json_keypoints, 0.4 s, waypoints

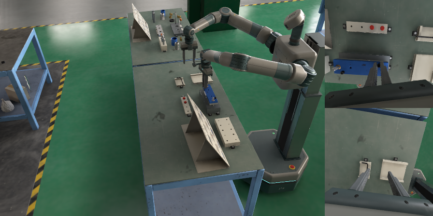R 691 -359 163, 0 0 -100, -100 -5 0, 67. L 618 -71 115, 0 0 -100, 26 -97 0, 12. Base. Camera 1010 1672 1360, -3 -78 -63, -100 8 -5
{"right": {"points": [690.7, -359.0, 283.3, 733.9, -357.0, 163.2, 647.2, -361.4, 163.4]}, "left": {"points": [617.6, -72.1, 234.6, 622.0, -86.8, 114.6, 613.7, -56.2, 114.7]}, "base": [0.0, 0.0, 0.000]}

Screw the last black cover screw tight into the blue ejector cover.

{"right": {"points": [690.7, -358.6, 283.3, 733.8, -356.9, 163.2, 647.1, -361.2, 163.4]}, "left": {"points": [617.2, -71.3, 234.9, 610.2, -78.0, 114.9, 624.3, -63.8, 114.9]}, "base": [-0.5, 0.5, -0.001]}
